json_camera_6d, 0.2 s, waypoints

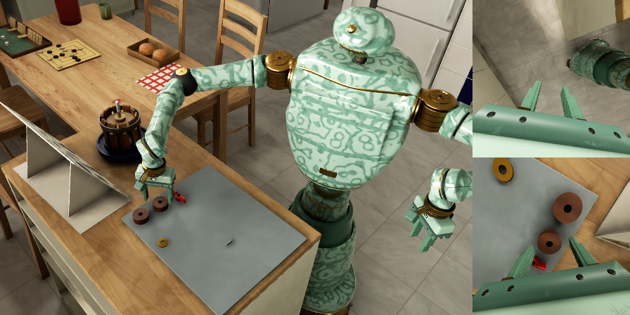R -247 127 1323, -4 74 67, -99 -11 7, 68. L 489 220 1112, -5 75 66, -19 -66 73, 40. Base. Camera 1033, 4 -75 -66
{"right": {"position": [-0.247, 0.127, 1.323], "rotation": [-0.126, 0.658, -0.742, -0.991, -0.114, 0.067], "gripper": 0.068}, "left": {"position": [0.489, 0.220, 1.112], "rotation": [-0.980, 0.089, -0.176, -0.190, -0.655, 0.731], "gripper": 0.040}, "base": [0.000, 0.000, 0.000]}

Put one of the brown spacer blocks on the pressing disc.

{"right": {"position": [-0.246, 0.132, 1.327], "rotation": [-0.126, 0.658, -0.743, -0.991, -0.114, 0.067], "gripper": 0.068}, "left": {"position": [0.489, 0.220, 1.112], "rotation": [-0.980, 0.089, -0.176, -0.190, -0.656, 0.731], "gripper": 0.040}, "base": [0.000, 0.000, 0.000]}
